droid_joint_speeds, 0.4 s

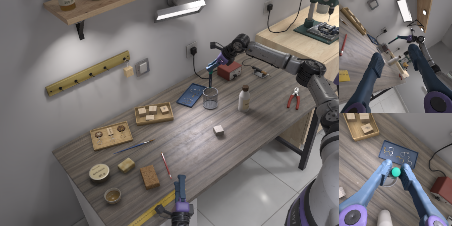R joints 61 81 -47 67 -96 60 -6, 545 -722 240, 65 -14 -75, -20 -98 0, 15. L joints 32 1 -32 67 -58 48 -22, 566 -93 145, 21 -95 24, -31 17 93, 48. Torso joints 143. Camera 355 641 1162, 22 -72 -66, -97 -23 -7

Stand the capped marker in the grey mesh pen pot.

[-0.04, 0.00, -0.01, 0.00, 0.02, -0.05, 0.00, 1.00, 0.00, 0.00, 0.00, 0.00, 0.00, 0.00, 0.00, 0.52, 0.000]
